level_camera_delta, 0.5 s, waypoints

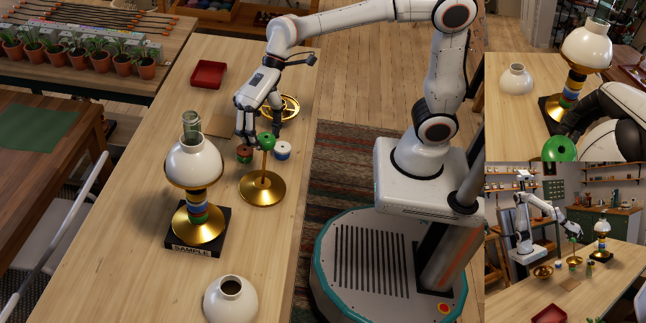R 81 837 929, 19 95 -25, -81 1 -59, 48, tips 21 31 177, 34 100 178, 9 99 178, -14 60 80, -31 60 72. Base. Camera 1052, 1 71 71, 100 -2 0

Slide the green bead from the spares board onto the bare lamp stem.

R501508500500500500486t501515497i499491498m500493498r500500500l501500500 B500500500
